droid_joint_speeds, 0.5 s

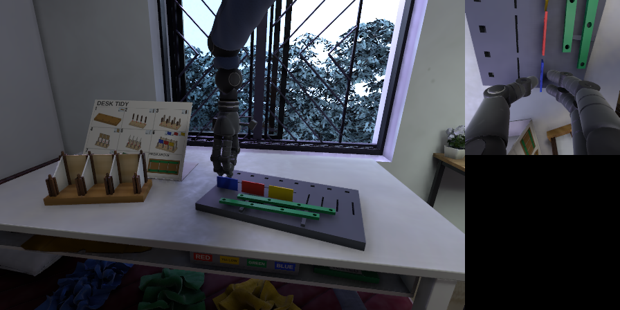R joints 101 44 -121 92 -68 8 -40, 803 -363 92, -3 -1 -100, -100 3 3, 15, tips 0 -20 177, 15 18 178, -15 18 178. Torso joints 728. Base. Camera 147 -626 367, 89 34 -31, 36 -93 1

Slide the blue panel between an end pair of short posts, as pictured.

[-0.03, 0.00, 0.00, -0.02, 0.02, -0.02, -0.01, 0.90, 0.000, 0.000, 0.000, 0.000, 0.000, 0.000, 0.000, 0.000, 0.000, 0.000, 0.000, 0.000, 0.000]
